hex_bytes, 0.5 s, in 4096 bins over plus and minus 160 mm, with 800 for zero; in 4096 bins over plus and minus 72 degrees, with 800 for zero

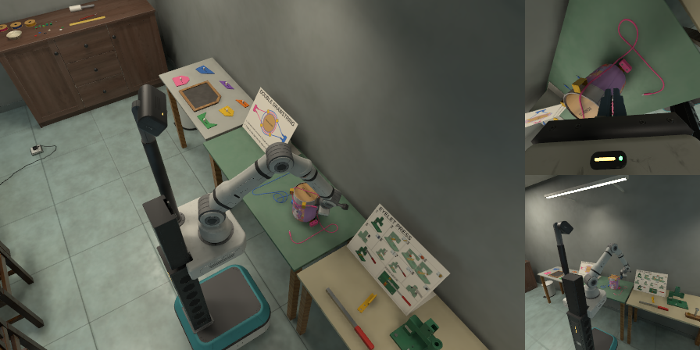R 258 1527 1105, -11 91 41, -20 38 -90, 3. Base. Camera 1718, -1 76 66, 100 2 0

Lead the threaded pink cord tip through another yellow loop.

A3970542966A87D708FF2800800800
